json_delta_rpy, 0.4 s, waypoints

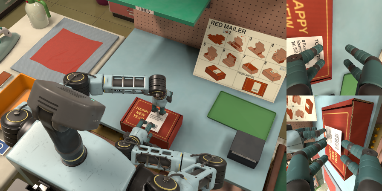R 402 -26 940, 84 1 -54, -54 0 -84, 28, tips 19 -22 131, 19 22 131, -19 22 131, -19 -22 131. L 558 -26 919, 30 1 -95, 95 1 30, 44, tips 19 30 131, 19 -30 131, -19 -29 131, -19 30 131. Base. Camera -164 -336 2011, 53 30 -79, 46 -89 -3

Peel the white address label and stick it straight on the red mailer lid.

{"right": {"position": {"x": 2.6, "y": -0.4, "z": -0.9}, "grip": 0.26, "thumb": {"thumb_x": 0.0, "thumb_y": -0.3, "thumb_z": -0.1}, "index": {"index_x": 0.0, "index_y": 0.4, "index_z": 0.3}, "middle": {"middle_x": 0.0, "middle_y": 0.5, "middle_z": 0.6}, "ring": {"ring_x": 0.0, "ring_y": -0.8, "ring_z": -0.1}}, "left": {"position": {"x": 3.1, "y": 1.9, "z": -6.2}, "rotation": {"roll": -0.1, "pitch": -0.8, "yaw": -0.1}, "grip": 0.38, "thumb": {"thumb_x": 0.0, "thumb_y": 0.3, "thumb_z": 0.4}, "index": {"index_x": 0.0, "index_y": 3.0, "index_z": 1.3}, "middle": {"middle_x": 0.0, "middle_y": -0.3, "middle_z": 0.8}, "ring": {"ring_x": 0.0, "ring_y": 0.4, "ring_z": 0.0}}, "base": {"forward": 0.3, "left": -0.3, "turn_left": 0.0}}
